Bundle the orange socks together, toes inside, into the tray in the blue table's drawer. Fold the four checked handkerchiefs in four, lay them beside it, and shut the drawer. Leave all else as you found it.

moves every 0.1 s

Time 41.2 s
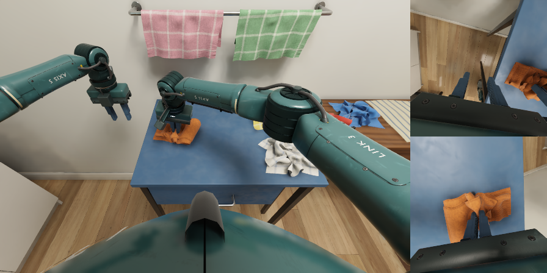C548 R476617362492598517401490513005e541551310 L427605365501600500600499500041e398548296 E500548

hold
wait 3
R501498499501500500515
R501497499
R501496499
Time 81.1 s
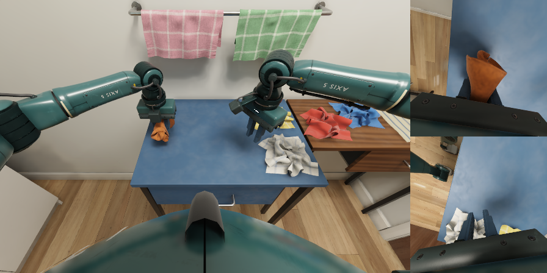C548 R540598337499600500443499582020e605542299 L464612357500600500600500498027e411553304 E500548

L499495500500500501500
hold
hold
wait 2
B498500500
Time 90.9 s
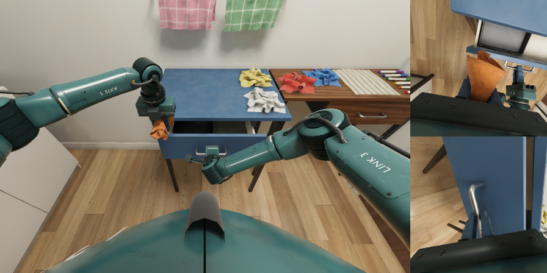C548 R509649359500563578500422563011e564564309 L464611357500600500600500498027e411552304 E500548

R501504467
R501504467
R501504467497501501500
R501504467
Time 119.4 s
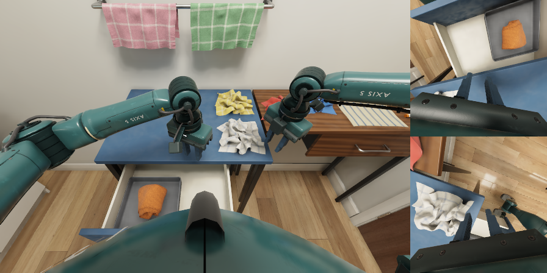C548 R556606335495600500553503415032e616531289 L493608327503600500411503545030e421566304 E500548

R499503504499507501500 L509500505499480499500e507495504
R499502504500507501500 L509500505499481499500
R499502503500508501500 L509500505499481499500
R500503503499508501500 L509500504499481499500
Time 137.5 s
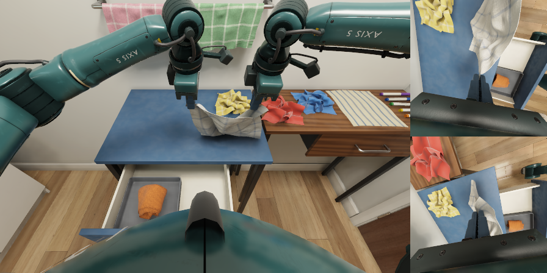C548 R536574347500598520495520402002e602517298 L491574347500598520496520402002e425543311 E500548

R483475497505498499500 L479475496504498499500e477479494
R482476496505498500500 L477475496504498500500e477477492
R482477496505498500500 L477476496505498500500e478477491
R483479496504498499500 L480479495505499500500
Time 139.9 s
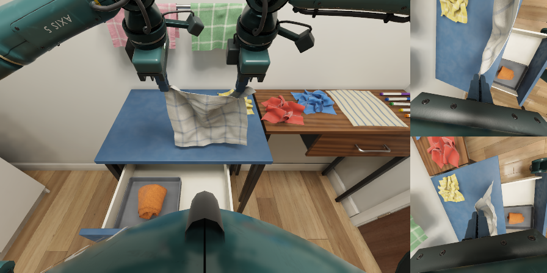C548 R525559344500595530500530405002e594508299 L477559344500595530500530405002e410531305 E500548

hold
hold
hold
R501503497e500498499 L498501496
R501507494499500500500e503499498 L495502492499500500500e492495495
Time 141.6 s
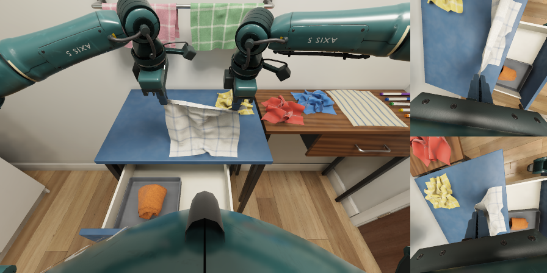C548 R525581353500597522500522403002e591518304 L472576352500597522500522403002e408536304 E500548

R500517519499500500500 L500518519
R500518519499500500500 L500517519499500499500
R500517519499500500500 L500516519499500499500
R500516518499500500500 L500516519499500500500
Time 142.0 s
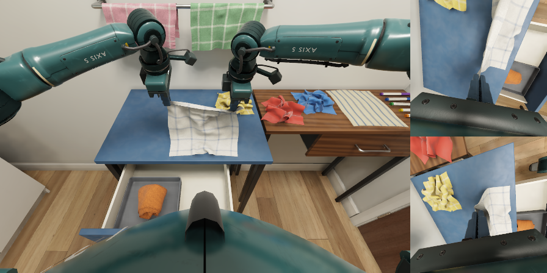C548 R526588361500598521500521402002e587523307 L472584360500598520500520402002e412539306 E500548

R500516519499500500500 L501517520499500500500
R500516520499500500500 L500517520499500500500
R500516520499500500500 L500517520499500500500
R499516519499500500500 L500515520
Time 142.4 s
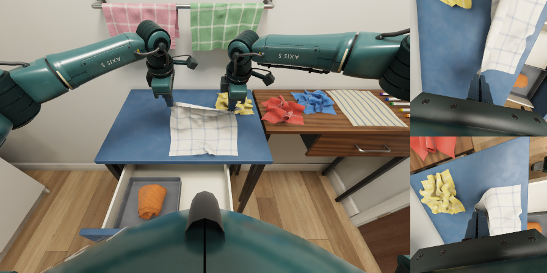C548 R526595369500598519500519402002e581528310 L472591368500598518500518402002e417542308 E500548

R500513517 L501513518499500500500
R500511515 L500511514
R500508511500500500500 L500509510
R500506507 L500506507
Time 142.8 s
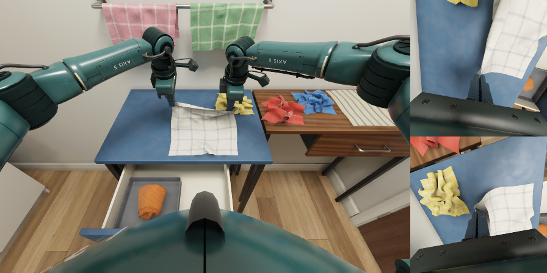C548 R526600375500598518500518402002e576533312 L473596375500599517500517402002e422544310 E500548

R500502504 L500503504
hold
hold
hold
R500499497499500500500 L500499497499499500500
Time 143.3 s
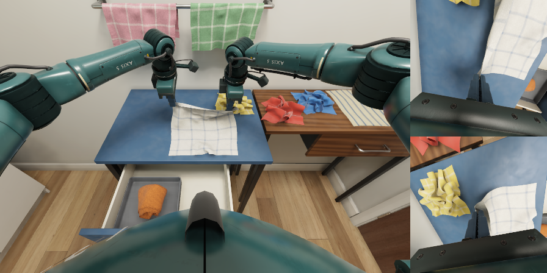C548 R525601376500598518500518402002e575533312 L473597376500598518500518402002e423544310 E500548

R500499494498500500500 L500498494498499500500
R501498490497500500500 L499498490497500500500
R501498486496500499500 L499498486496500500500
R501499483494500499500 L499499481494500500500
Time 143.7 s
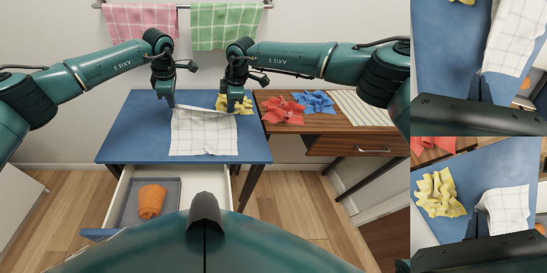C548 R526600372500599514500514401002e577532311 L472596372500599514500514401002e422544309 E500548

R501500481493500500500 L499500479493500500500
R501503480493500500500 L499503478493500500500
R501505480493500500500 L500505478493500500500
R501508480493500500500 L499509478493500500500
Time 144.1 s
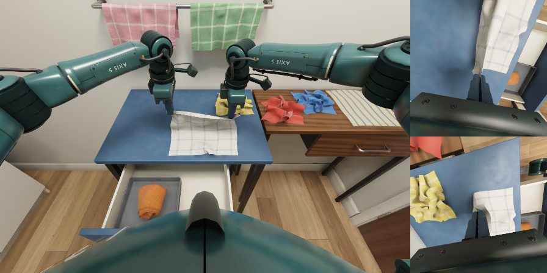C548 R526601364500600504500504400002e579532311 L472597363500600504500504400002e419545308 E500548

R502509482493500500500 L499512479493500500500
R501511483493500500500 L499514480493500500500
R501511484494500500500 L499513482494500500500
R500512484495500500500e500502501 L500514483495500500500
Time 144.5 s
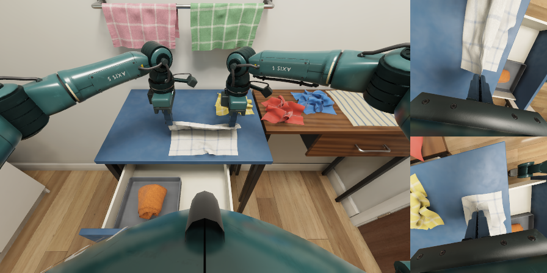C548 R526605357500600495500495400002e581535310 L472602354500600495500495400002e416548307 E500548

R500512486495500500500e502502499 L500515484495500500500
R500512488496500500500 L500517485496500500500
R500514488496500500500 L500519486496500500500
R500513490497500500500 L500517489497500500500
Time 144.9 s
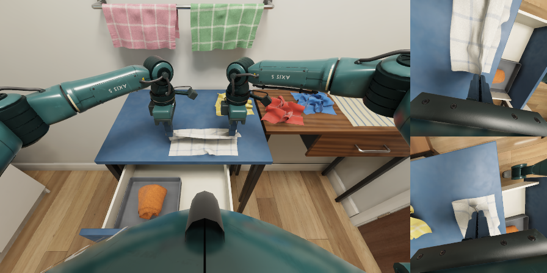C548 R526610351500599489500489401002e582537310 L472609348500599489500489401002e415552306 E500548

R500512492497500500500 L499515491497500500500
R500509495 L499511494
R500506497 L500508496
R500503498
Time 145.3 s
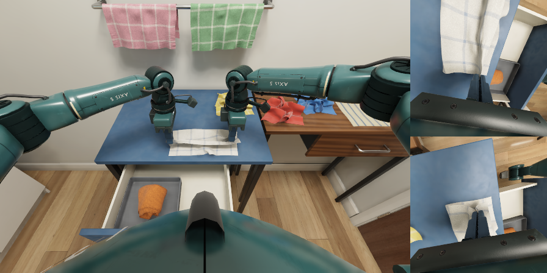C548 R526614349500599486500486401002e582539310 L472614345500599486500486401002e414555305 E500548

hold
L500500500
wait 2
R500501500 L500501499
R500502499501499500500 L500503498501500500500
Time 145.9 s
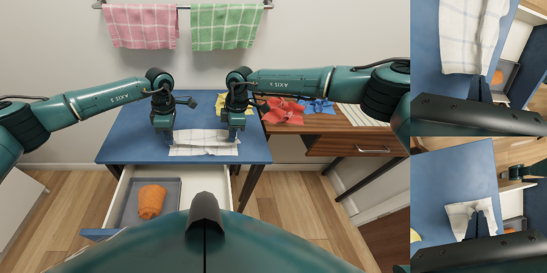C548 R526615349500599486500486401002e582539310 L472615345500599486500486401002e414555305 E500548

R500505498503499500500 L500506498503500500500
R500507498504500500500 L500508497504500500500
R500509498505500500500 L500510497505500500500
R500510497505500500500 L500511497505500500500
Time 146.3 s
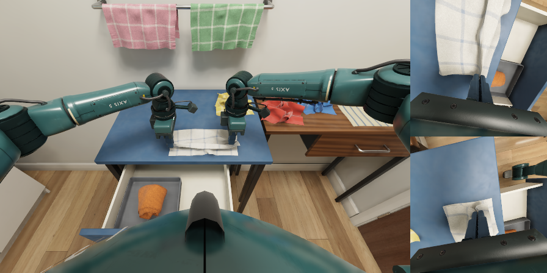C548 R526617348500600491500491400002e583539310 L472618344500600491500491400002e412556304 E500548

R500509498505500500500 L500511498505500500500
R500508499505500500500 L500509498505500500500
R500506499504500500500 L500507499504500500500
R500504499503500500500 L500505499503500500500
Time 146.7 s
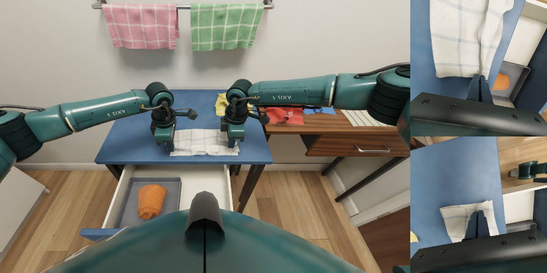C548 R526621347500600498500498400002e585540309 L472621343500600498500498400002e410558302 E500548

L500503500
hold
hold
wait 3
R500500498500500500532 L500500499500500500528
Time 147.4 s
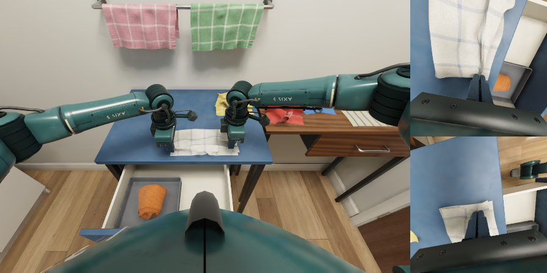C548 R526621347500600500500500400002e585540309 L472622343500600500500500400002e410559302 E500548

R500500496 L500500497
R500500494 L499500495
R500499493 L499499494
R500499494501500500500 L500499495501500500500
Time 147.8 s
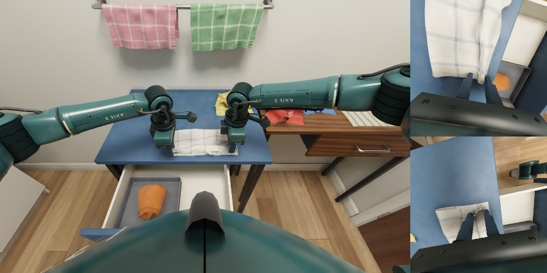C548 R526621345500600500500500400028e586540309 L472622341500600500500500400030e409559301 E500548

R500500495 L500499496
hold
hold
hold
R501498499 L500498499
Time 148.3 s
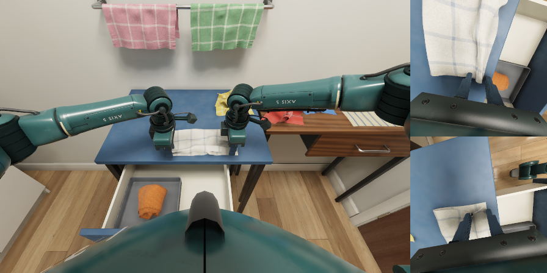C548 R526621343500600501500501400034e587539308 L472622340500600501500501400030e408559301 E500548

R501495498499500501500 L500495499
R501490498 L499490499499500500500
R502487498 L498487498
R504485498500501500500 L496485499
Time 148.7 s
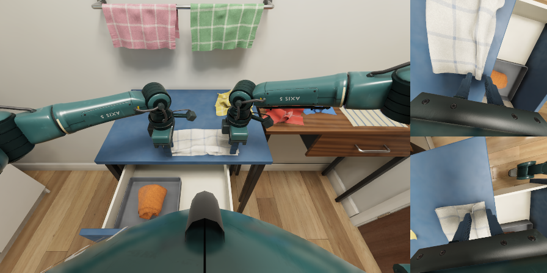C548 R527618343499600500500500400034e589538308 L471618339500600500500500400030e407557301 E500548

R506484499 L494484500
R507486500 L493484500
R507488500 L492487500
R506491500 L493491500
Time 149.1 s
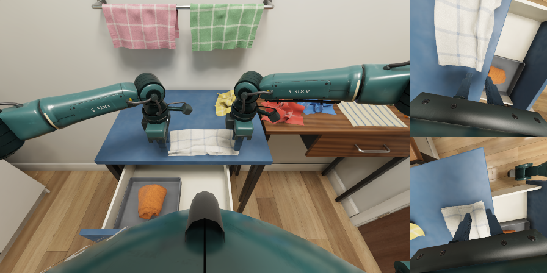C548 R530612342499600500500500400034e592535306 L468612339500600500500500400030e405554300 E500548

R505494501 L495493500
hold
R501499500
hold
hold
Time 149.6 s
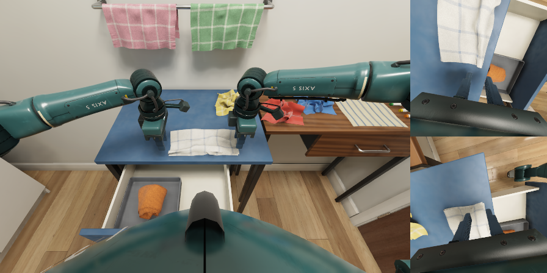C548 R531610342499600500499500400034e593534306 L467610339500600500500500400030e404553300 E500548

R502500501500498500500 L501500501500502501500
R504499501500497500500 L502499502500505500500
R508498502500495500500 L505498503500509500500e504495504
R510496502500494499500 L507498504500513500500
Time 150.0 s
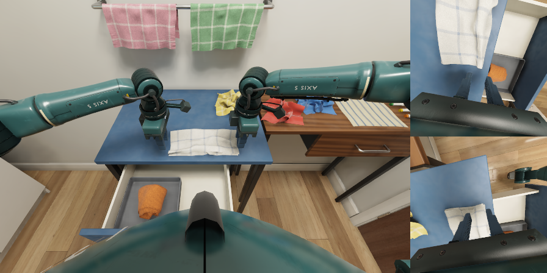C548 R533610343499600500504500400034e594534305 L468610340500600500493500400030e405552300 E500548

R513495502500492499500 L509498505500516500500
R514495503500491500500 L511498506500518500500
R515495503500490500500 L512499506501519500500
R515495504500490500500 L512499507501520500500
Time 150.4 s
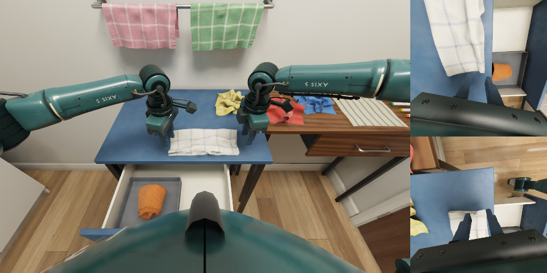C548 R538607344500600500516500401034e598533303 L472609342500600500469500405030e409551303 E500548

R514495504500490500500 L512499507500520500500
R513496504500490500500 L513499506500519500500
R514496504501490499500 L514500506500520500500
R514496503501490499500 L514500506500520500500
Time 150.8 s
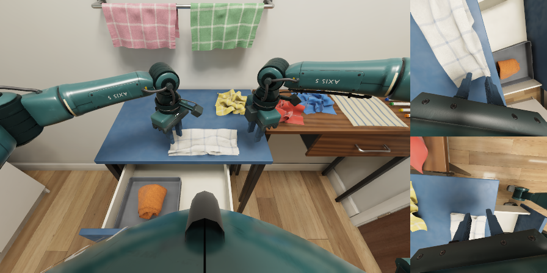C548 R544605346500600500530500405034e601532301 L478609345500600500443500418030e414551306 E500548

R512496503500490500500e507495495 L514501506500519500500
R512496504500490500500 L514502506500519500500
R512497505500490500500 L514503506500520500500
R512498504500491500500 L515504505500520500500
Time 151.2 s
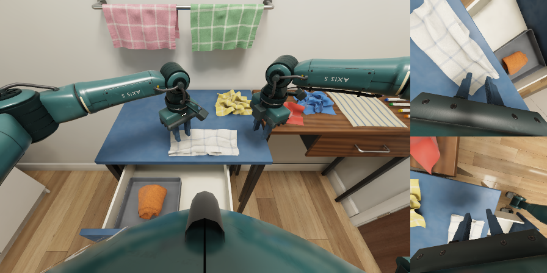C548 R549604347500600500544500410034e604531299 L484610348500600500422499437030e420551308 E500548

R512497504500491500500 L516505505501520500500
R511496504500490499500 L516507505501519500500
R510497504500490499500 L516508505500519500500
R510497504500491500500 L516509505500519500500
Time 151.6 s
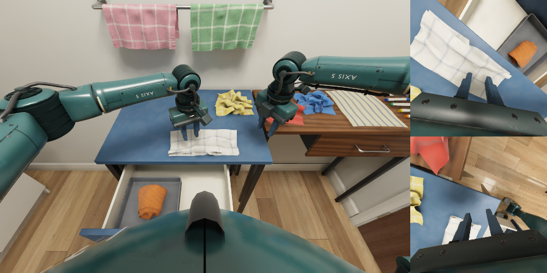C548 R554603349501600500556500417034e606531298 L490613350499600500407500462030e427551310 E500548

R511497504500491500500 L517509505500519500500
R510497504500490500500 L517510505500519500500
R508498503500491500500 L516509504500517500500
R507499503500493500500 L514508504500515500500
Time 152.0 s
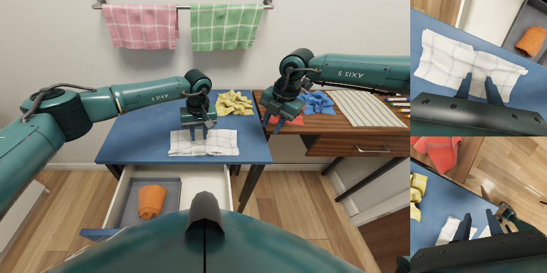C548 R558602350500600500567500426034e608531297 L497617352499600500401499488030e435553311 E500548

R505499502500495500500 L510506503500511500500
R503499502500497500500 L507505502500507500500
R501500501500498500500
L501501500500501500500
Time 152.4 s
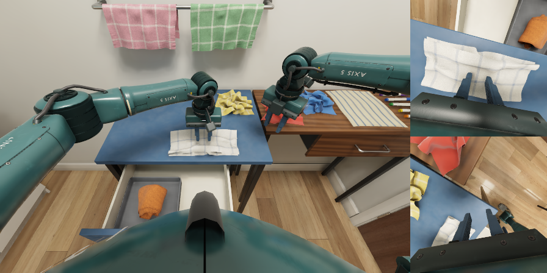C548 R559602351500600500571500430034e608531296 L500619353499600500400499500030e439554311 E500548

hold
R500500500
L500500500500500500508
L500501500
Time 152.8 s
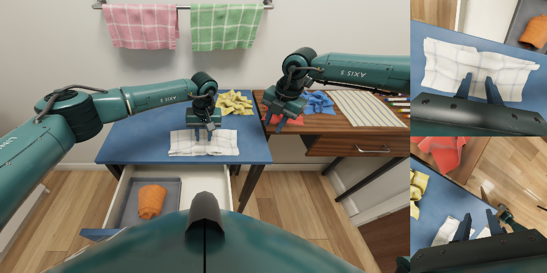C548 R559602351500600500571500430034e608531296 L500619353499600500400499500036e439554311 E500548

L500503500
L500506500500500499500
L501508500
L501507500
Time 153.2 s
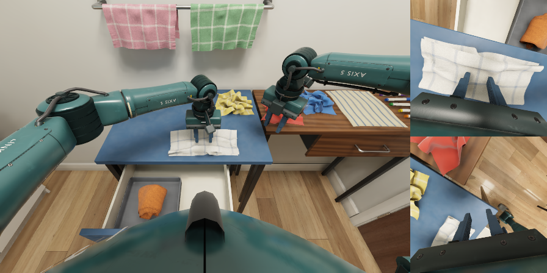C548 R559602351500600500571500430034e608531296 L501621353500600500400500500038e439555311 E500548

L501505500
L500503500
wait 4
L500500500
L500502500
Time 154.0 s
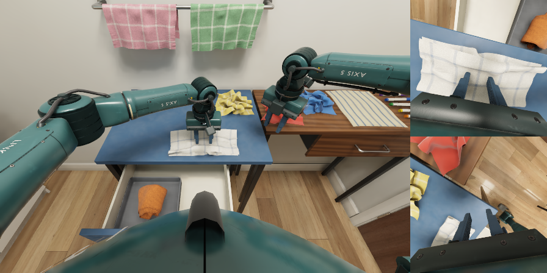C548 R559602351500600500571500430034e608531296 L501622353500600500400500500038e439556311 E500548

L500503500
L500504500
L500504500
L500504500
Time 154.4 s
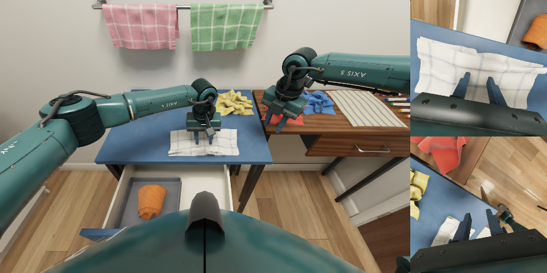C548 R559602351500600500571500430034e608531296 L501623353500600500400500500038e440556311 E500548

L500504500
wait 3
L500504500500500500490
L500504500500500500490
L500504500500500499490
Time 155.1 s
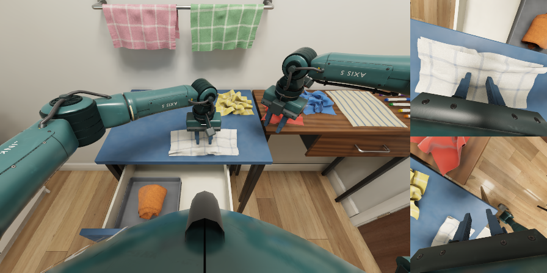C548 R559602351500600500571500430034e608531296 L501623353500600500400500500030e440556311 E500548

L500504500500500500490
L500503499500500500490
L501503499500500500490
L500504499500500500491
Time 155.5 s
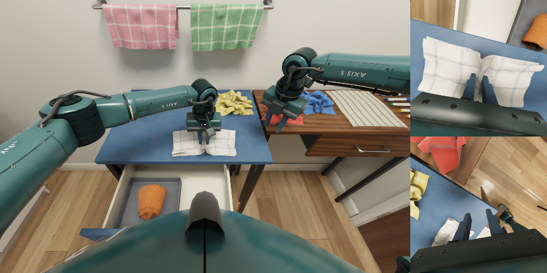C548 R559602351500600500571500430034e608531296 L501623353500600501400500500011e439556311 E500548

L500504500500500500494
L500503500499500500495
hold
L500504500
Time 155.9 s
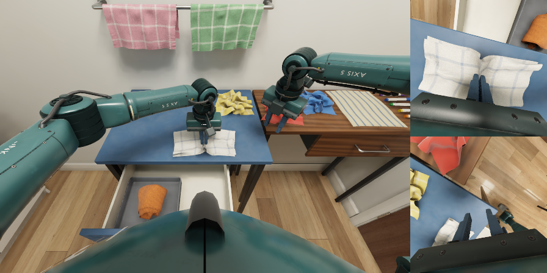C548 R559602351500600500571500430034e608531296 L501623353500600500400500500003e440556311 E500548

hold
hold
hold
hold
hold
L500503499
hold
L500504500
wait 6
L500503500
hold
hold
L500504499
hold
hold
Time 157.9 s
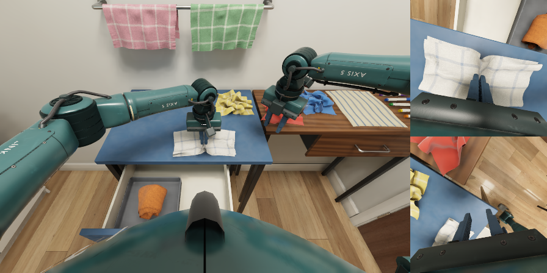C548 R559602351500600500571500430034e608531296 L501623353500600500400500500003e440556311 E500548

hold
hold
hold
L500503500
hold
L500504500
hold
hold
hold
hold
hold
hold
L500503499
hold
L500504500
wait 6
L500503500
hold
hold
L500504499
hold
hold
L500499500
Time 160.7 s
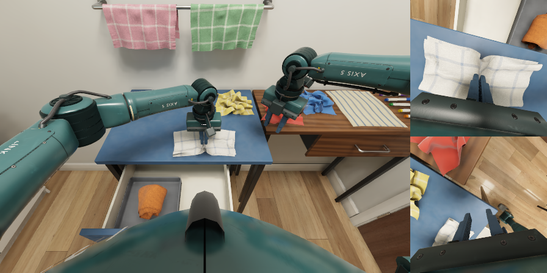C548 R559602351500600500571500430034e608531296 L501623353500600500400500500003e440556311 E500548

L499497500
L499492500
L500486499
L500480500
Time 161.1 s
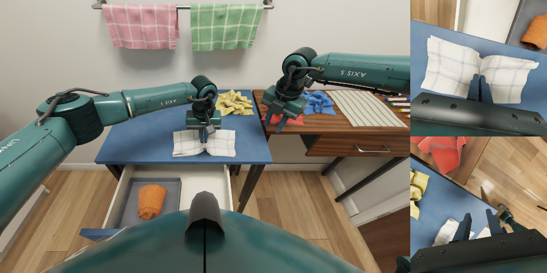C548 R559602351500600500571500430034e608531296 L501620353500600500400500500003e439555311 E500548

L500478500
L500477500
L500476500
L500477499
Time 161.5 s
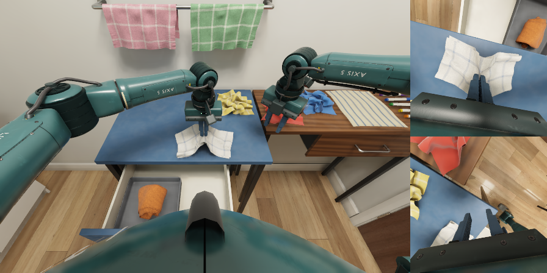C548 R559602351500600500571500430034e608531296 L501611353500600500400500500003e438550312 E500548

L499477499
L500476499
L500476499
L500478499
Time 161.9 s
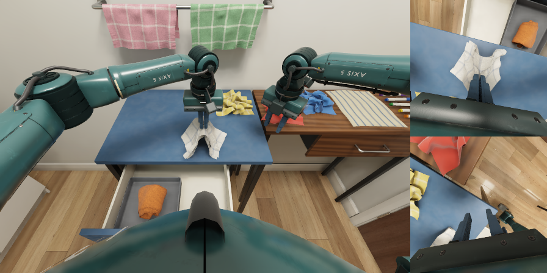C548 R559602351500600500571500430034e608531296 L501601352500600500400500500003e437545313 E500548

L500478500
L500480500
L500483499
L500487499
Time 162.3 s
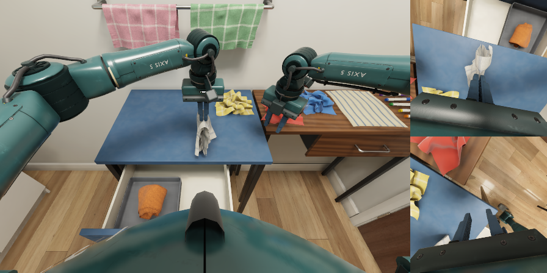C548 R559602351500600500571500430034e608531296 L501592352500600500400500500003e437541313 E500548

L500492499
L500496500
hold
hold
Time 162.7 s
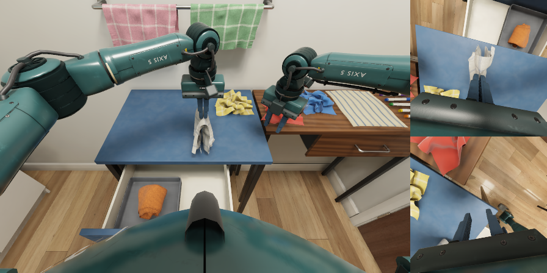C548 R559602351500600500571500430034e608531296 L500590352500600500400500500003e437540313 E500548

L500500500
hold
hold
hold
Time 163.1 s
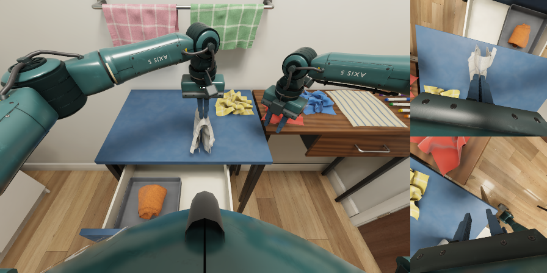C548 R559602351500600500571500430034e608531296 L500590352500600500400500500003e437540313 E500548

hold
hold
hold
hold
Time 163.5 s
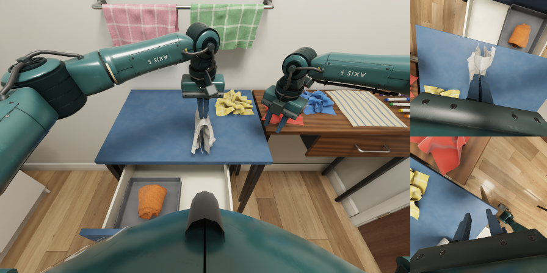C548 R559602351500600500571500430034e608531296 L500590352500600500400500500003e437540313 E500548

hold
hold
hold
hold
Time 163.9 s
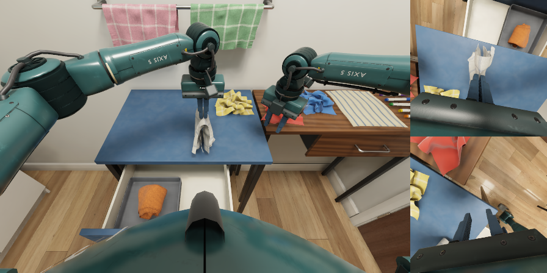C548 R559602351500600500571500430034e608531296 L500590352500600500400500500003e437540313 E500548

hold
hold
hold
hold
